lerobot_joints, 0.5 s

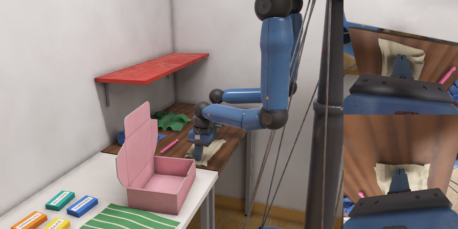R joints -18 -7 97 -2 -83 -72, 400 -119 14, 12 0 -99, -99 -1 -12, 2. L joints -20 -9 99 -2 -83 -70, 386 115 17, 13 0 -99, 99 1 13, 2. Torso joints 776. Base. Camera -91 1332 642, 42 -86 -31, -90 -42 -5
{"right_j1.pos": -18.3, "right_j2.pos": -7.3, "right_j3.pos": 96.7, "right_j4.pos": -2.2, "right_j5.pos": -82.7, "right_j6.pos": -71.9, "right_grip.pos": 2, "left_j1.pos": -19.8, "left_j2.pos": -9.2, "left_j3.pos": 98.9, "left_j4.pos": -2.3, "left_j5.pos": -82.9, "left_j6.pos": -69.7, "left_grip.pos": 2, "t1.pos": 776.4, "forward.pos": 0.0, "left.pos": 0.0, "turn_left.pos": 0.0}

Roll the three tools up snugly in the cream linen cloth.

{"right_j1.pos": -21.2, "right_j2.pos": -13.5, "right_j3.pos": 102.2, "right_j4.pos": -1.7, "right_j5.pos": -84.1, "right_j6.pos": -69.0, "right_grip.pos": 0, "left_j1.pos": -23.2, "left_j2.pos": -15.3, "left_j3.pos": 103.8, "left_j4.pos": -2.2, "left_j5.pos": -84.1, "left_j6.pos": -66.6, "left_grip.pos": 0, "t1.pos": 775.9, "forward.pos": 0.0, "left.pos": 0.0, "turn_left.pos": 0.0}
